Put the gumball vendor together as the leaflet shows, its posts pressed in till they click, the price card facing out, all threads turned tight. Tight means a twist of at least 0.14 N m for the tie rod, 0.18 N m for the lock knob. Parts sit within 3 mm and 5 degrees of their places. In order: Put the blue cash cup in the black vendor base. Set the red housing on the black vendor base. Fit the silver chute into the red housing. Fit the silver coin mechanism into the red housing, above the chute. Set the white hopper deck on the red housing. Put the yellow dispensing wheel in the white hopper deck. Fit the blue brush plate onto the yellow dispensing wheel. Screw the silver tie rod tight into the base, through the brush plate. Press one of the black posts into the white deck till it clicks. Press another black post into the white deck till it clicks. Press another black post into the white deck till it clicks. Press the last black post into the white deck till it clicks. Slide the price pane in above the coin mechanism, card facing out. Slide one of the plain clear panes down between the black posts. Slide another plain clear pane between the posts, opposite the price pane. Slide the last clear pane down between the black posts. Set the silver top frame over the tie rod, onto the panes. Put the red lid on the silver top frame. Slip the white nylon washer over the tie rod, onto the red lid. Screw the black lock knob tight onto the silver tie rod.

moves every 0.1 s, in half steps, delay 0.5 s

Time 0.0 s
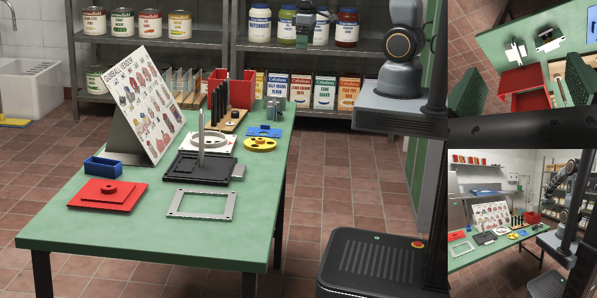C523 R566623791500600500469500405094e627531750

hold
B500500503
B500500512
B500500525
B500500538
R499500497 B500500549
B500500557
B500500564
B500500570
B500500575
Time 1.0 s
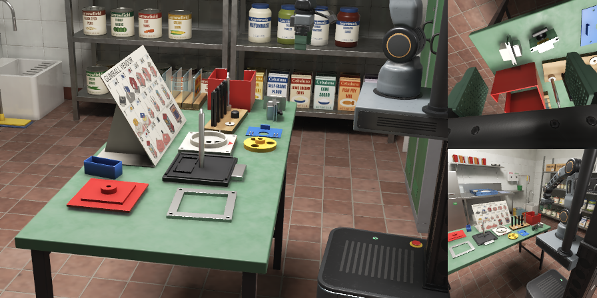C523 R562623785500600500475500403094e626531748

B500500577
B500500576
B500500574
B500500570
B500500564
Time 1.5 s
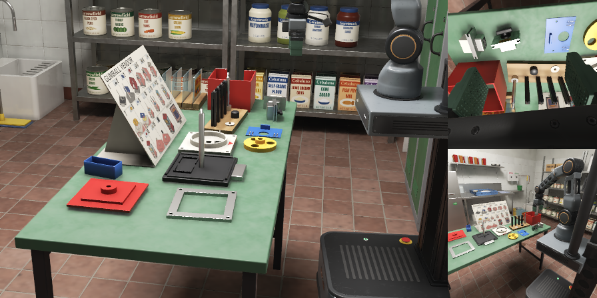C523 R554623763500600500497500400094e624531742

B500500556
B500500546
B500500535
B500500524
R499500502 B500500512
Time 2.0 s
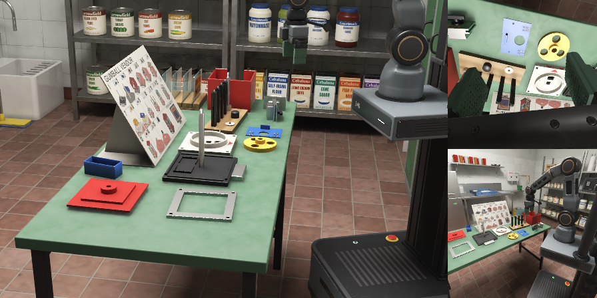C523 R551623735500600500525500403094e624531734

B503500503
R499500502 B511500498
B521500496
B531500494
B541500493
